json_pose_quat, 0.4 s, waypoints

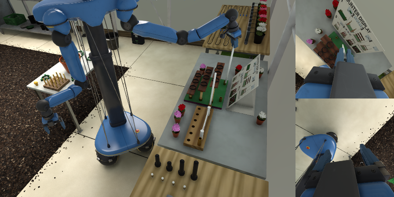R 266 -451 66, 0 0 -100, 0 -100 0, 94. L 390 847 422, 2 33 -95, 100 -7 0, 11. Base. Camera 1369 -110 1097, -72 22 -66, 36 93 -8
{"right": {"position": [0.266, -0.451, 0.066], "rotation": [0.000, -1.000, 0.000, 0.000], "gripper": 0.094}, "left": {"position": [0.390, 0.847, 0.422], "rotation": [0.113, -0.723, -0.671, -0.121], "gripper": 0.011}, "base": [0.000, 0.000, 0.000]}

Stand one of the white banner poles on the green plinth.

{"left": {"position": [0.331, 0.900, 0.403], "rotation": [0.118, -0.703, -0.691, -0.121], "gripper": 0.000}}
